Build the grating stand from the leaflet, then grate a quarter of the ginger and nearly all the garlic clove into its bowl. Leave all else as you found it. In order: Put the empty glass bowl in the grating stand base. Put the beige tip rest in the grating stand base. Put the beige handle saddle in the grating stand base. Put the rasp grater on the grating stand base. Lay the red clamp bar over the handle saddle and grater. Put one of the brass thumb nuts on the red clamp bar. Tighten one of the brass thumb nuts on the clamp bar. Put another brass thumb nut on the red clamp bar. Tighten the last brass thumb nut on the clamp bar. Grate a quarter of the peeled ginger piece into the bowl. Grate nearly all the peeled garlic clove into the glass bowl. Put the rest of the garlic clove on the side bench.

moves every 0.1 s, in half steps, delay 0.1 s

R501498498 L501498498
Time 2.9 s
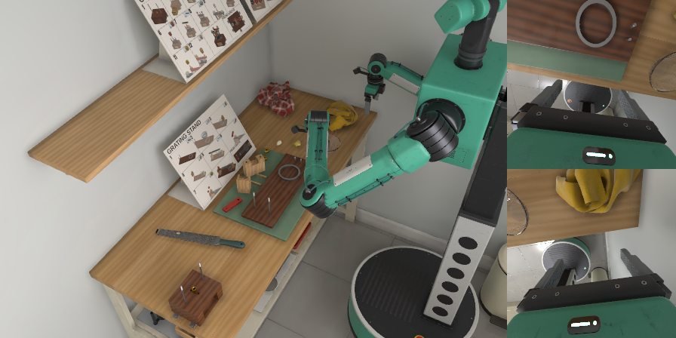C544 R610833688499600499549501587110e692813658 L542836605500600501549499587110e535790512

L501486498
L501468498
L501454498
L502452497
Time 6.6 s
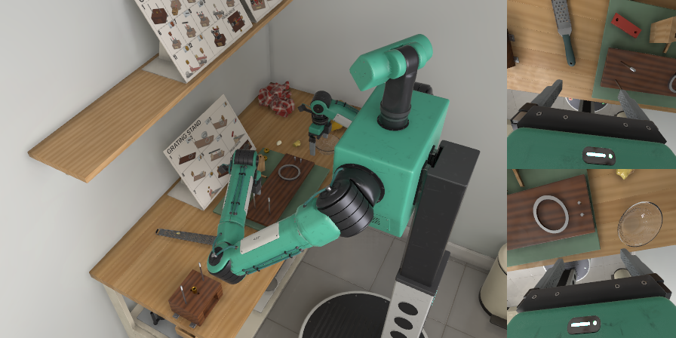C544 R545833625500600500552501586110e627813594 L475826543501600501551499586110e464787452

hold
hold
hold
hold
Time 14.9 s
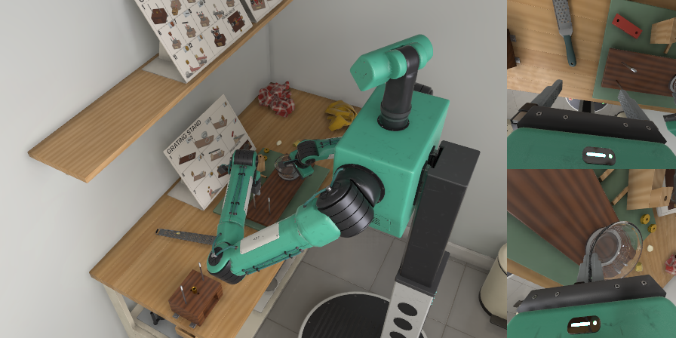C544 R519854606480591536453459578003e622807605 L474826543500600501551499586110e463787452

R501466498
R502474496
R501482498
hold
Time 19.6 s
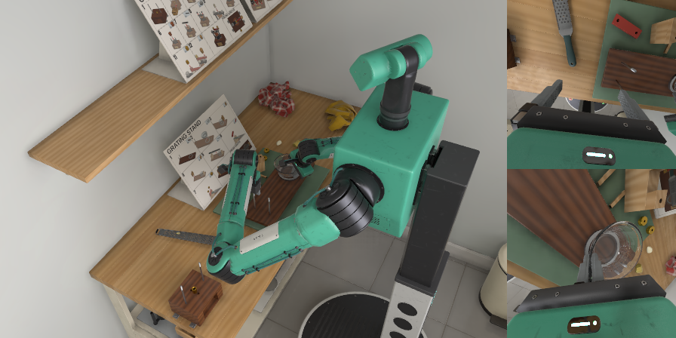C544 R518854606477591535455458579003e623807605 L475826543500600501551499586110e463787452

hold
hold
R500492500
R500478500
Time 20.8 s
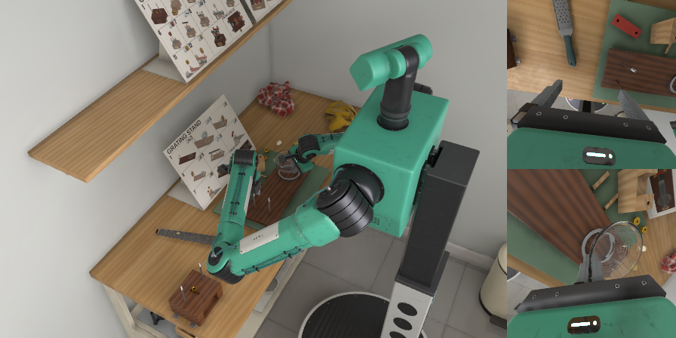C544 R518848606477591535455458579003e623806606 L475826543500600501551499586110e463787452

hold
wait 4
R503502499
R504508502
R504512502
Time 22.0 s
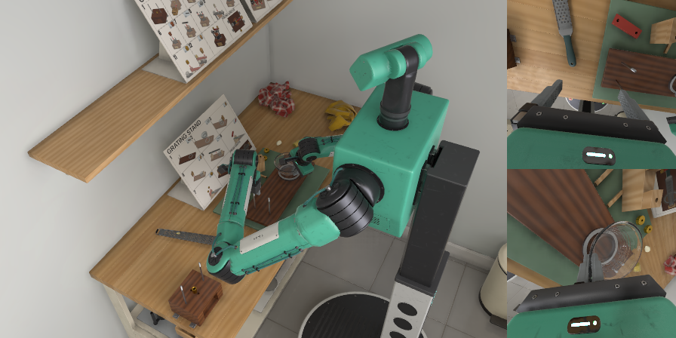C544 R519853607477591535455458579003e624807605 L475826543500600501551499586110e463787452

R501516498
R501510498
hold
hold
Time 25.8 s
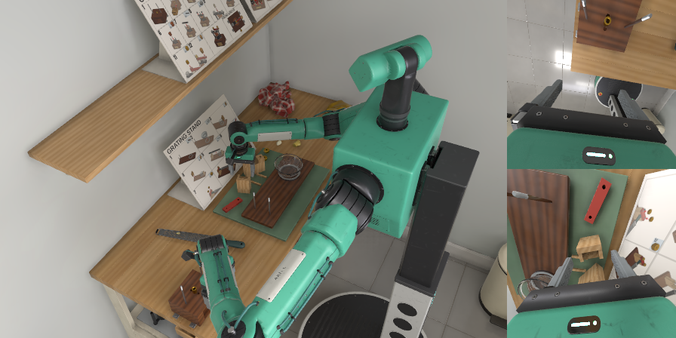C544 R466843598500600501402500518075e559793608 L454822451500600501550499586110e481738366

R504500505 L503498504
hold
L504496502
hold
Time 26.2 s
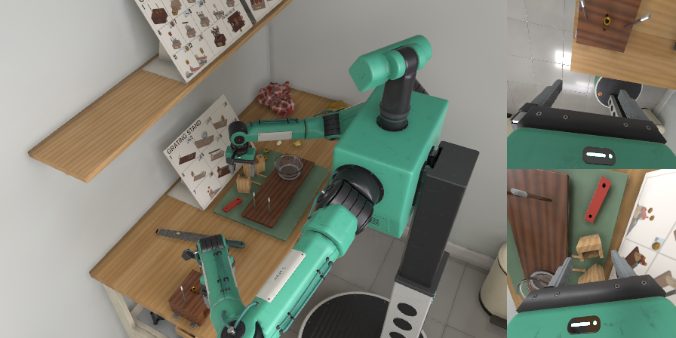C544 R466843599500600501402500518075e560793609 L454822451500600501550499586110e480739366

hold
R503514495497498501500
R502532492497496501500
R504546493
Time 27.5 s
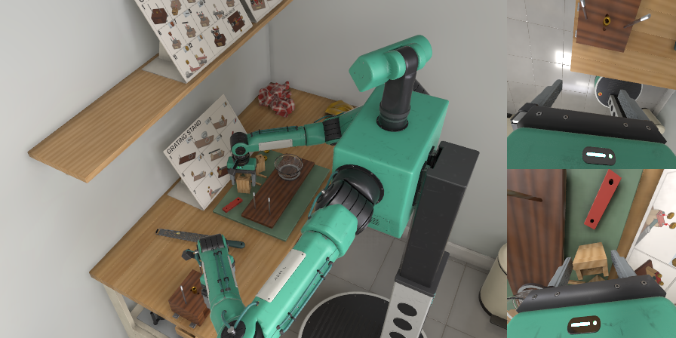C544 R466856597500600500401500516075e560796605 L454822451500600501550499586110e480738366

R502498501500500500490
R502498501500500500490
R502498501500500500490
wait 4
R504476502
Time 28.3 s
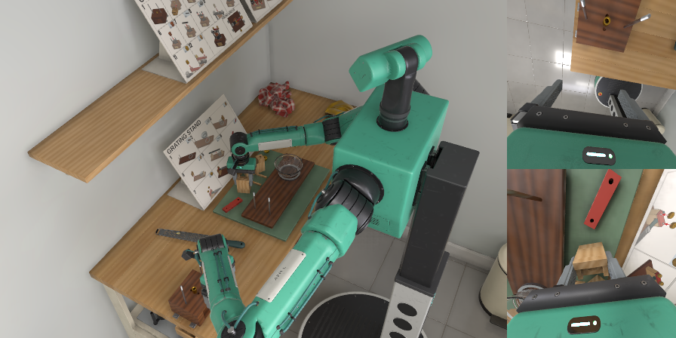C544 R466856598500600499401500516052e560796605 L454822451500600501550499586110e480738366

R506456501502504501500
R517444502502520501500
R531446501500538500500e521510502
R544448503500552500500
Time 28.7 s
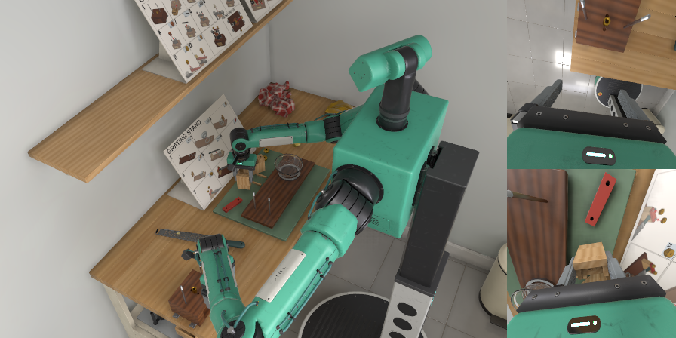C544 R467849598500600500403500522052e561796607 L454822451500600501550499586110e480738366

R548454503500560500500
R547456505500564500500
R547456505500564500500
R549456506500562500500
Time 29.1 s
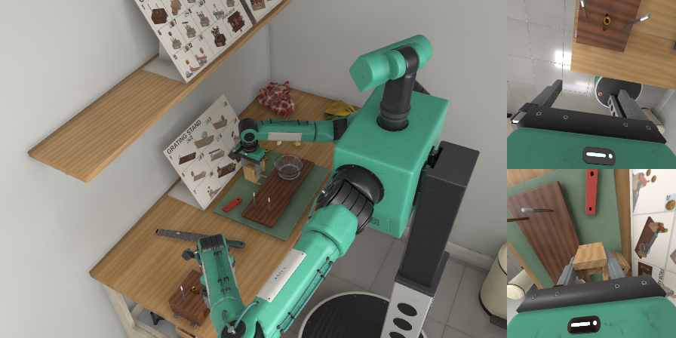C544 R476839599499600500420499560052e569800607 L454822451500600501550499586110e480738366

R549456506500562500500e529510502
R548460508498562499500e528492524
R546464511499564497500e530478546
R545468517500564500500e532468554
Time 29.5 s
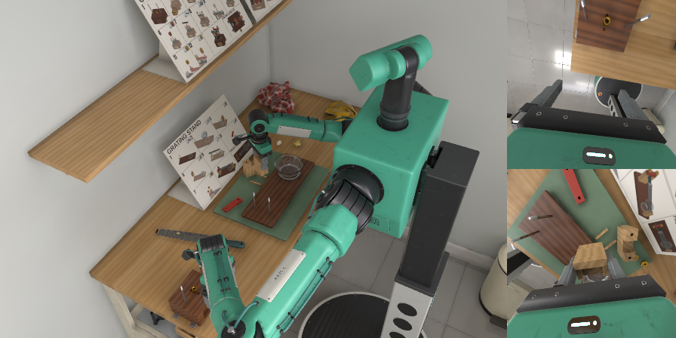C544 R486830600499600500455500589052e576802608 L454822451500600501550499586110e480738366

R544474519500562500500e534464555
R542480523500562500500e536460556
R540484526500562500500e536458556
R538488530498564499500e537454554
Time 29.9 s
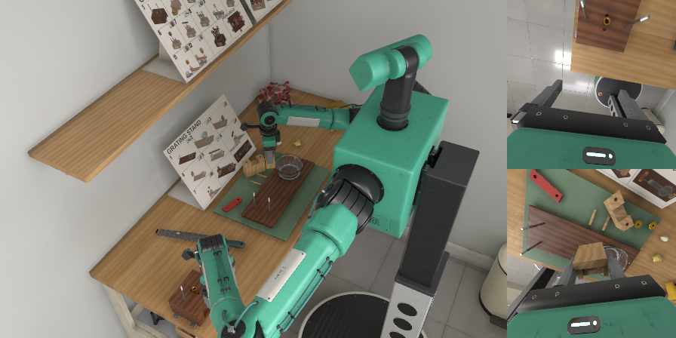C544 R495825604500600501500499600052e584795620 L454822451500600501550499586110e480738366

R539492532498564499500e539464541
R537494536500564500500e540472531
R537498536500562500500e540478524
R536498538500562500500e538488514
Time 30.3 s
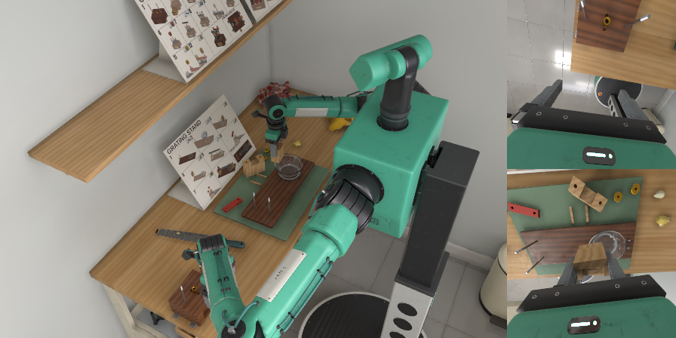C544 R502824611500600500545500589052e593787629 L454822451500600501550499586110e480738366

R536498538500564500500e537500504
R535498537502564501500
R535502537502562501500
R536506535500562500500
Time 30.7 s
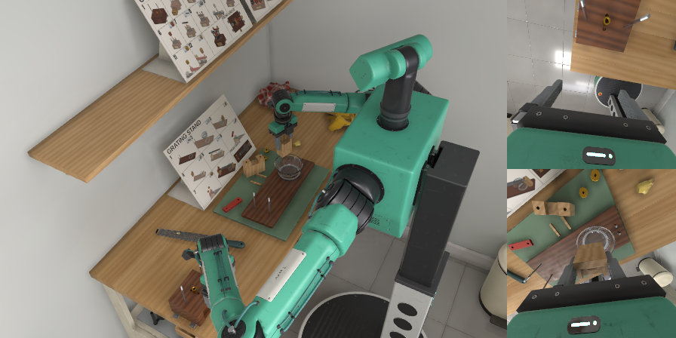C544 R510824618500600500580500559052e601786631 L454822451500600501550499586110e480738366

R536510535500562500500
R535514537502562501500
R535520537502562501500
R536526535500562500500
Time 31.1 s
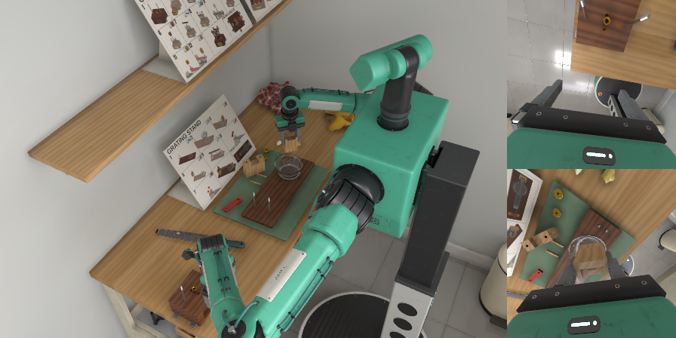C544 R516825625500600500597500523052e609788629 L454822451500600501550499586110e480738366

R536530535500562500500
R534532534502560501500
R530530530502556501500
R523522521501540498500
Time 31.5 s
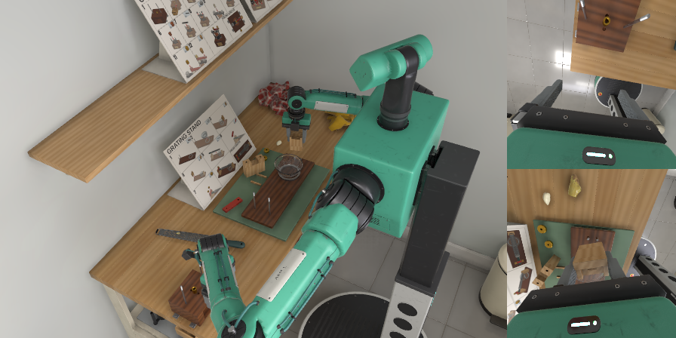C544 R523832634500600500596500472052e616790626 L454822451500600501550499586110e480738366

R514512512501524498500
R506504506502512501500
R504500502
hold
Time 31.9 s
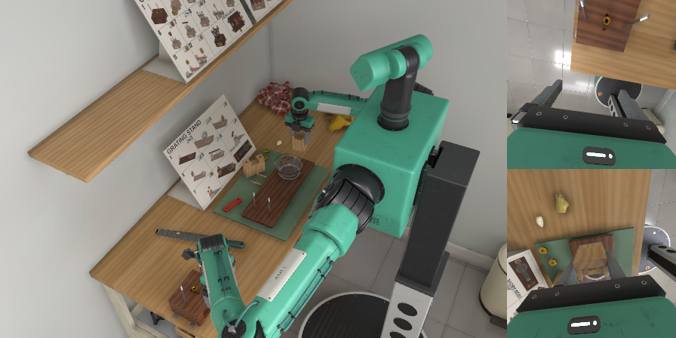C544 R526836637500600500588500452052e619792624 L454822451500600501550499586110e480738366

R503498499500500500500
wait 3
R503498499
hold
hold
R496502491500502500500
R491506484
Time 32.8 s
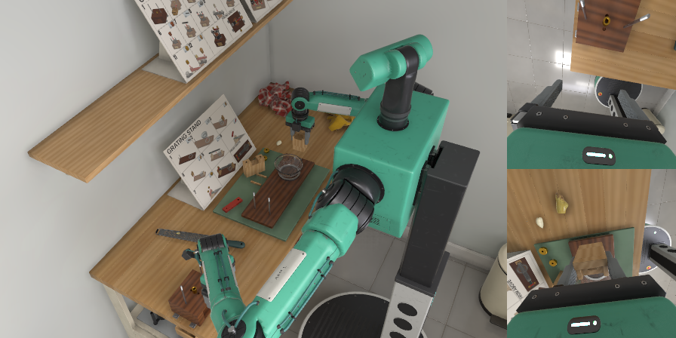C544 R527836637500600500588500452052e619792624 L454822451500600501550499586110e480738366

R489514483
R494520490e490504497
R498528495
R501532498
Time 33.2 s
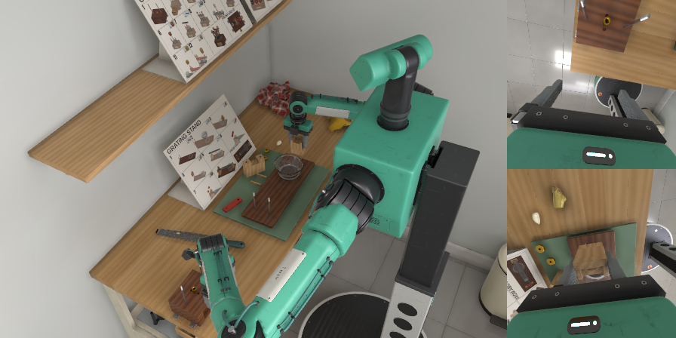C544 R524839634500600500587500451052e617794622 L454822451500600501550499586110e480738366

R503526499500500500500
R503516499
R503512499
R503512499
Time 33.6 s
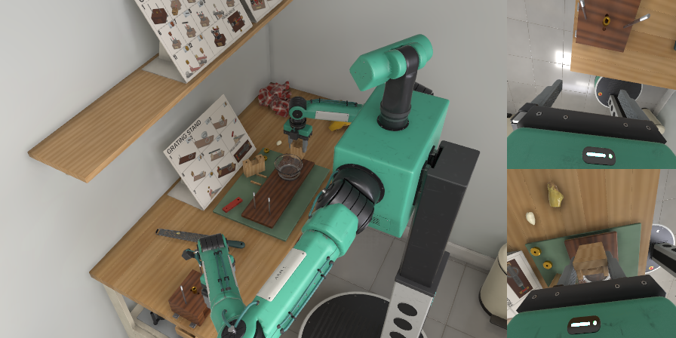C544 R524845634500600500587500451052e617795621 L454822451500600501550499586110e480738366

R502510501
R502510501
hold
hold
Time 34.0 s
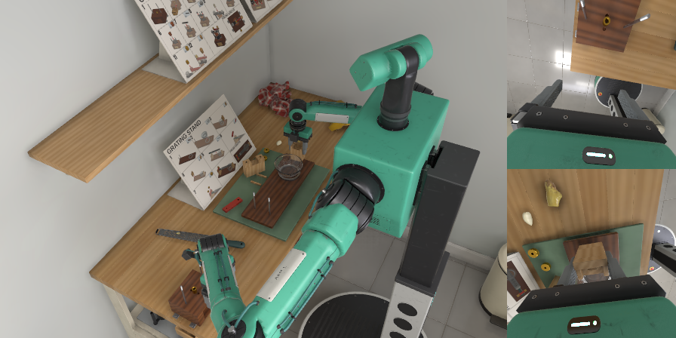C544 R524848634500600500587500451052e617796621 L454822451500600501550499586110e480738366

hold
hold
hold
R501498498
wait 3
R501506498
R501514498
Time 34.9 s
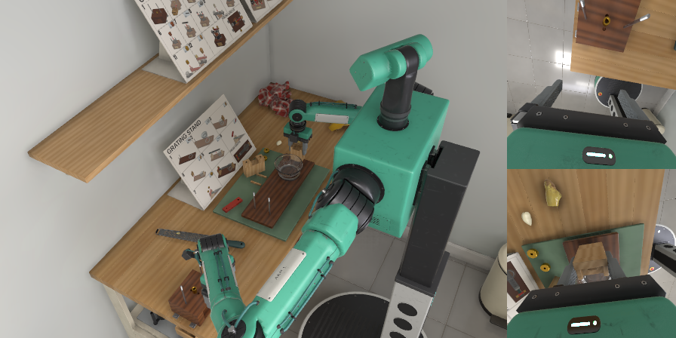C544 R524848634500600500587500451052e617796620 L454822451500600501550499586110e480738366

R503520499
R501518498
R501510498
hold
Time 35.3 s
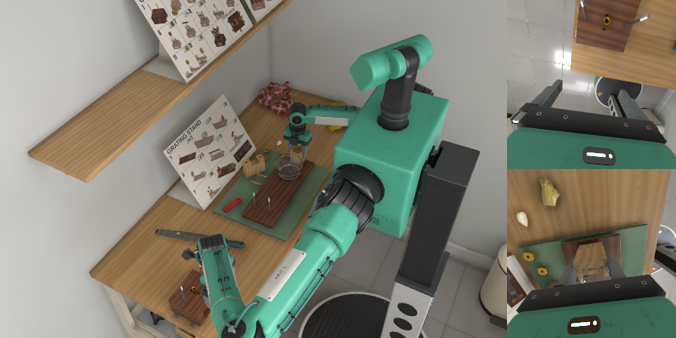C544 R524852634501600500587500451052e617797619 L454822451500600501550499586110e480738366

hold
R503500499500500500516
hold
hold
hold
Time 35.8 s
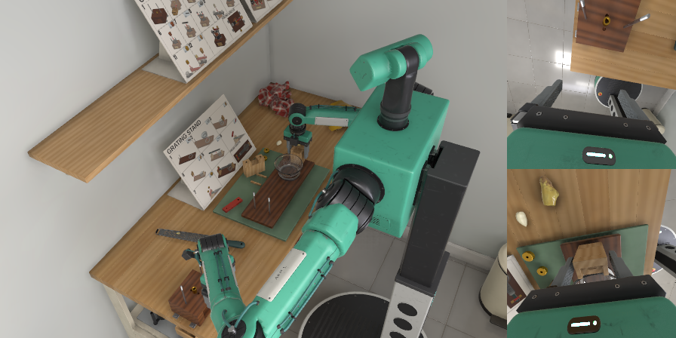C544 R524852634501600501587500451067e617797619 L454822451500600501550499586110e480738366

hold
R503498499
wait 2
R502480501
R498460499500502500500
R482446495500506500500
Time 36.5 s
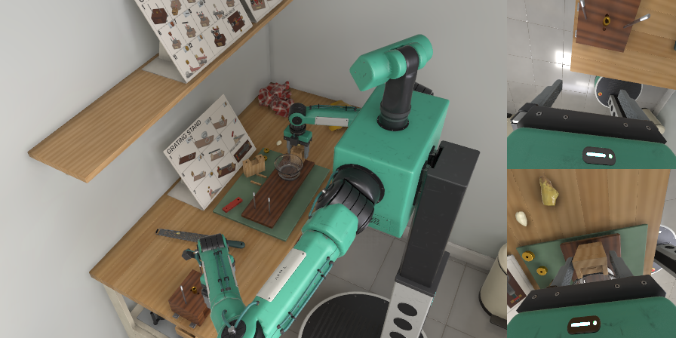C544 R524852634501600500587500451068e617797619 L454822451500600501550499586110e480738366

R460446490500514500484
R424466484500526500500
R392490481499538502500e385522477
R375504476499542502500e371520469
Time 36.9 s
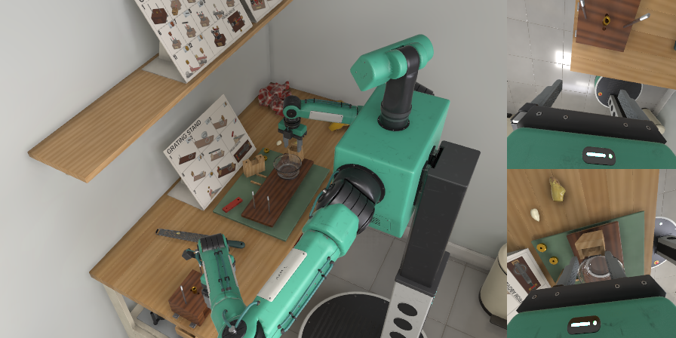C544 R516841632500600500582500442052e607798619 L454821451500600501550499586110e480738366

R375504476502544501500e370512462
R382502475502542501500e377502459
R392502476502538501500e387492462
R423502483501528503500
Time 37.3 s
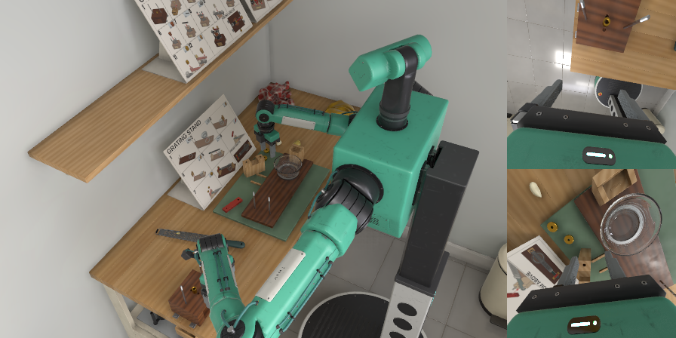C544 R492842628501600500563499422052e581800612 L454822451500600501550499586110e480738366

R453502491501518503500
R479500498501510503500
R493498501
hold
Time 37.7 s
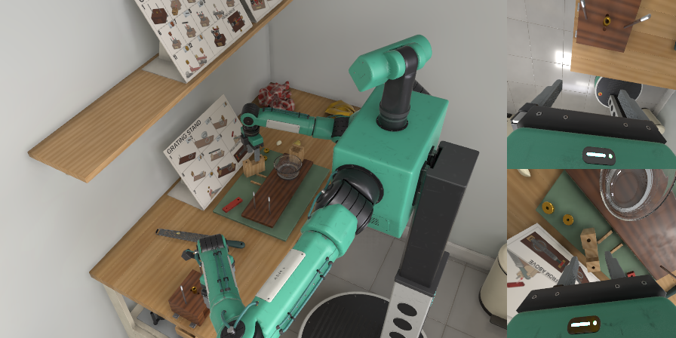C544 R477843624500600499548499412052e569799607 L454822451500600501550499586110e480738366

R502500501500500500500
hold
hold
R503498499
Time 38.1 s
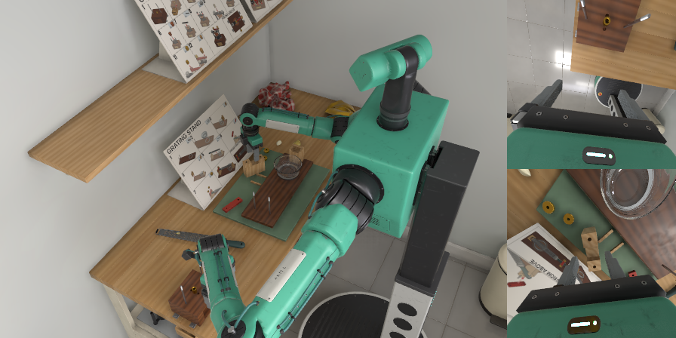C544 R476843625500600500547500412052e568799607 L454822451500600501550499586110e480738366

hold
hold
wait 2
R504512500500502500500
R505528498499504502500
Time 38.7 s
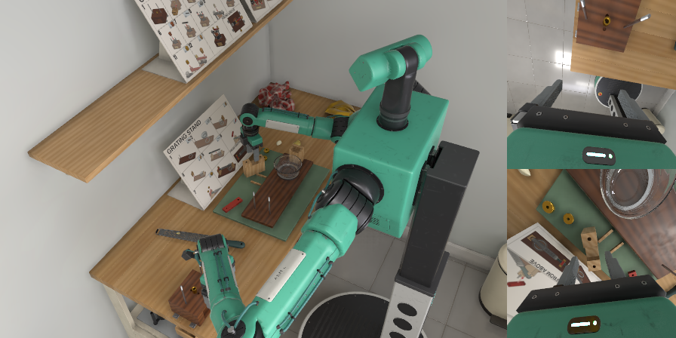C544 R476843624500600500547500412052e568799607 L454822451500600501550499586110e480738366

R504540497499504502500
R503544499
R503546499
R504542500
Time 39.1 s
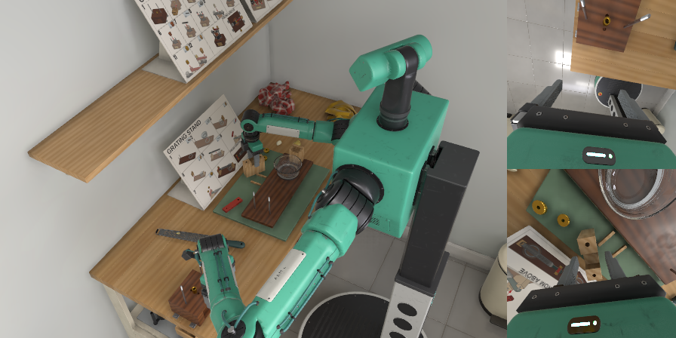C544 R476850624499600499545500411052e569801605 L454822451500600501550499586110e480738366

R504532502
R504522502
R502512501
hold
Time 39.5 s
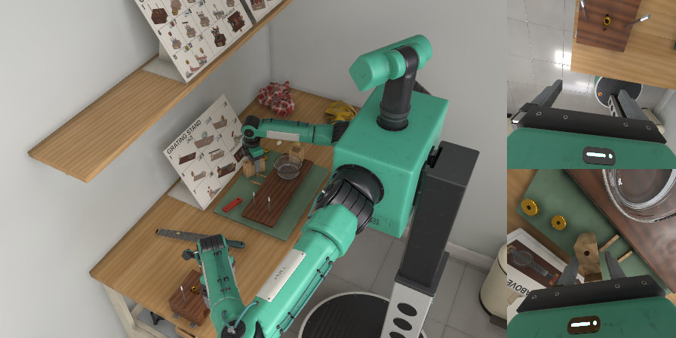C544 R477858624500600499545500411052e569802603 L454822451500600501550499586110e480738366

hold
R503496499500500500460
R504498500500500500460
R504498502500500500460
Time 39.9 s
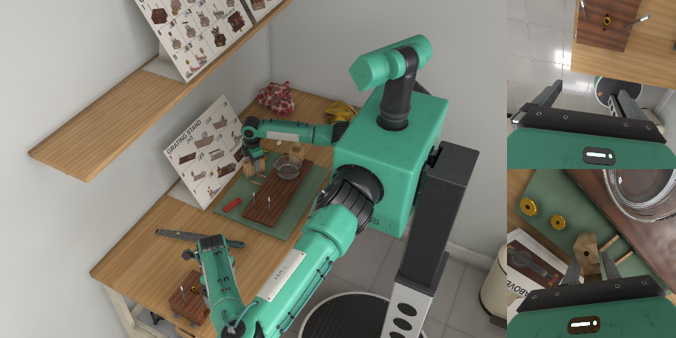C544 R477858624500600499545500411031e569802603 L454822451500600501550499586110e480738366

R504500502500500500490
R502500501500500500490
R503500499500500500490 L504498502
hold
hold
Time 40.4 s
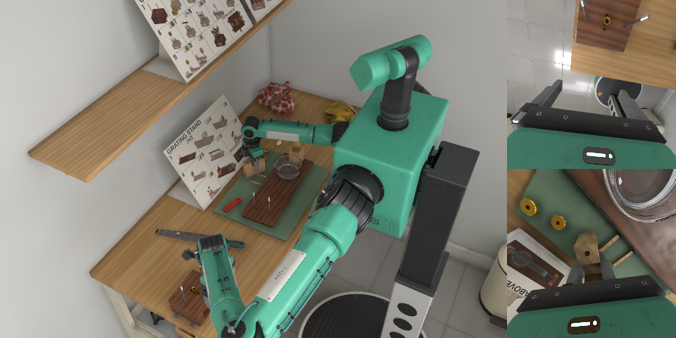C544 R477858624500600499545500411030e569802603 L454822451500600501550499586110e480738366

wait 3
R503476499
R504456497500496500500
R505448482500478500500e505490516
R508456464500458500500e509492516
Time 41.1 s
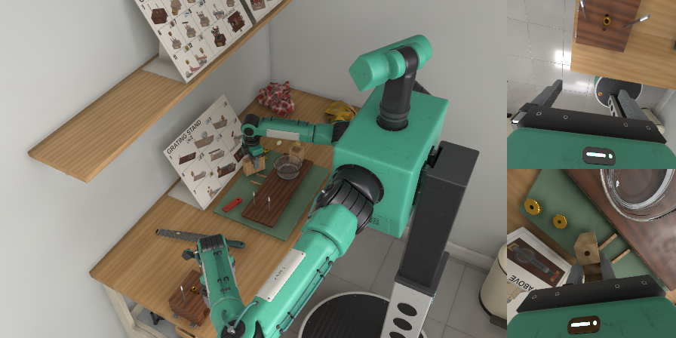C544 R477854624500600500546500411030e569802604 L454822451500600501550499586110e480738366

R510464451500444500500e511496513
R512470443498436499500e509496512
R512472443498434499500
R512472443498434499500
